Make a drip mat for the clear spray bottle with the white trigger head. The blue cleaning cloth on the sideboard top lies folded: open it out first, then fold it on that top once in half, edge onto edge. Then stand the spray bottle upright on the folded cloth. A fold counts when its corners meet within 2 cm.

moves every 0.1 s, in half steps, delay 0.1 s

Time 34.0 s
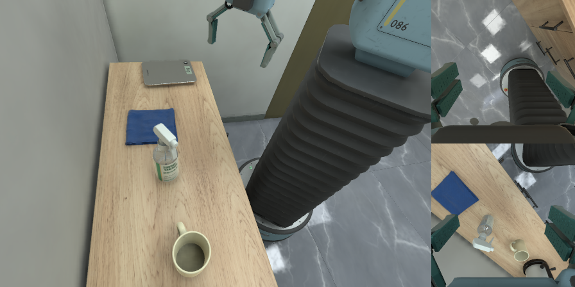C552 R521559360500600500590500455120e520473413 L613592239500600500410500544120e639546292

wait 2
R494508498498498502500
R484518492494496502500
R476532486490494504500
R466544480484494508500
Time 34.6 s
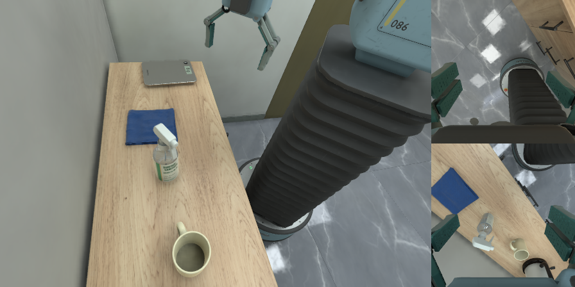C552 R519561359499600497590500457120e518475414 L613592239500600500410500544120e639546292

R460554474480494510500
R458564468474494510500
R460572464470494512500
R462578458464496516500
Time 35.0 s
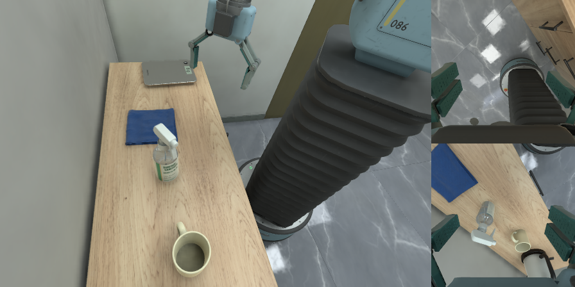C552 R511574354494598482592498461120e510489418 L613592239500600500410500544120e639546292

R466578456460500516500
R470578456456506516500
R476574462456510518500
R484568470456514520500
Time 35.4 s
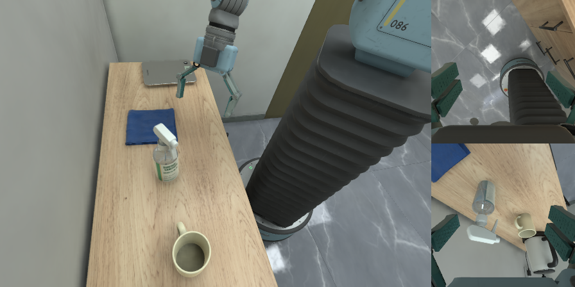C552 R504590345485589457592497461120e506517426 L613592239500600500410500544120e639546292

R490560480456518520500
R496550492458522520500
R500540504462524520500
R504532516468526520500
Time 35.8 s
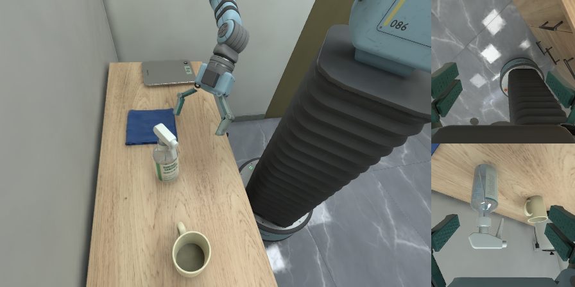C552 R501602342467570437587496451120e515546436 L613592239500600500410500544120e639546292

R508526524474526520500
R510520528478524520500
R512512528484520518500
R512508528488518516500
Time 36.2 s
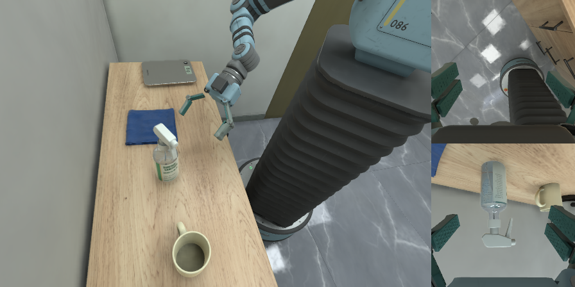C552 R503607347448553433578497437120e534565444 L613592239500600500410500544120e639546292

R512506524492514512500
R508504518494510510500
R504502510496506506500
R502500504498504502500
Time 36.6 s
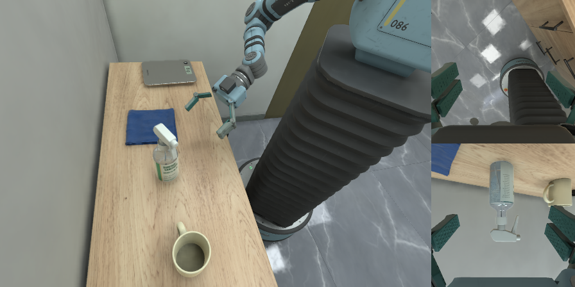C552 R505608351438544435572500431120e548572447 L613592239500600500410500544120e639546292

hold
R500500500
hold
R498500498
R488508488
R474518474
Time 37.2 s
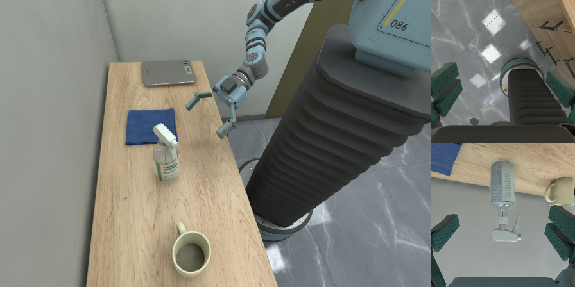C552 R505608351437544436571500430120e550573447 L613592239500600500410500544120e639546292

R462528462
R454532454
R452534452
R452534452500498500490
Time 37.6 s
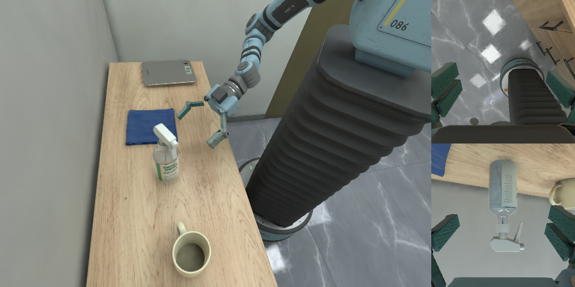C552 R498613344437543436571500430120e550579439 L613592239500600500410500544120e639546292

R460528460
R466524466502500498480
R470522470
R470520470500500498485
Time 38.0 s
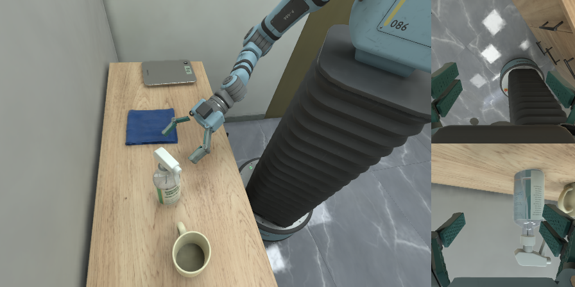C552 R489619335437543436572500430103e548584427 L613592239500600500410500544120e639546292

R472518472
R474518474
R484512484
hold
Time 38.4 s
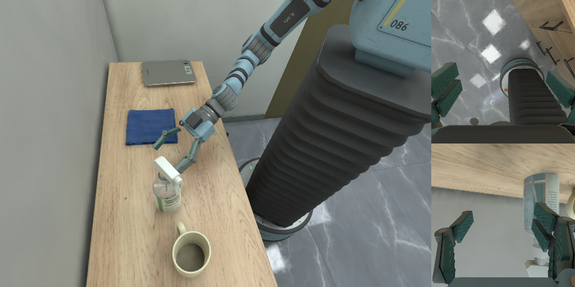C552 R483623329437544435572500430088e547586419 L613592239500600500410500544120e639546292

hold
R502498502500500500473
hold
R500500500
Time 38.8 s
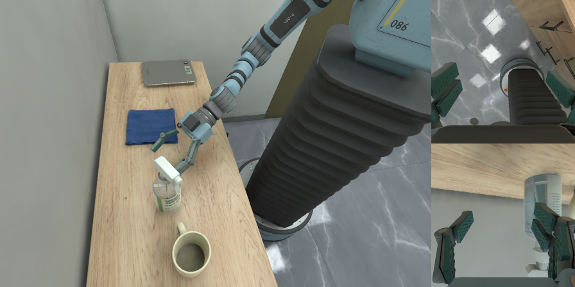C552 R482624329437544435572500430087e546586418 L613592239500600500410500544120e639546292

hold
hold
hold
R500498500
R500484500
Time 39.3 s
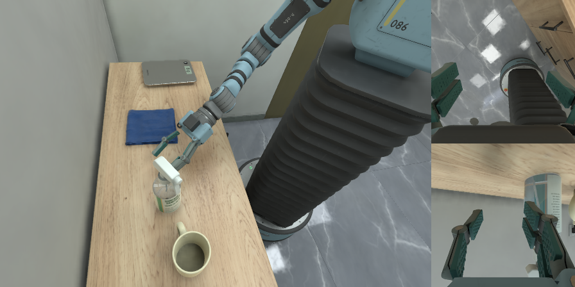C552 R482624329437544435572500430061e546586418 L613592239500600500410500544120e639546292

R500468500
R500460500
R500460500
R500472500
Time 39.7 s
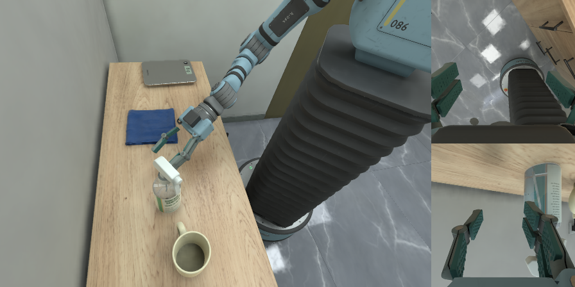C552 R482619329437544436572500430061e545585419 L613592239500600500410500544120e639546292

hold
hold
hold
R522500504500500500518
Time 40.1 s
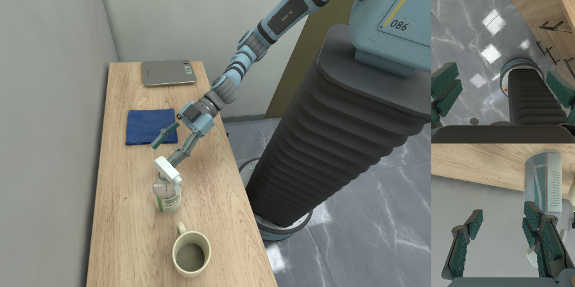C552 R482615329437544436572500430061e543584420 L613592239500600500410500544120e639546292

R544500502500498500538
R558498486500488502500
R558500468500478500531
R542504452500474500500
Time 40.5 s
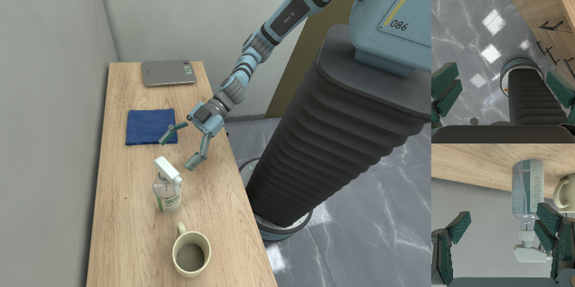C552 R491615327440544433575500434104e548586422 L613592240500600500410500544120e639546292

R518510446500478500497
R494520446
R476526448500494498491
R470526452
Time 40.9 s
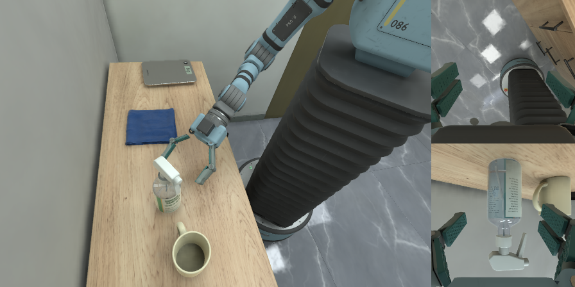C552 R493618317449544426582500443103e549588415 L613592239500600500410500544120e639546292

R472522460500498500490
R476520464
R478518468
R486512480
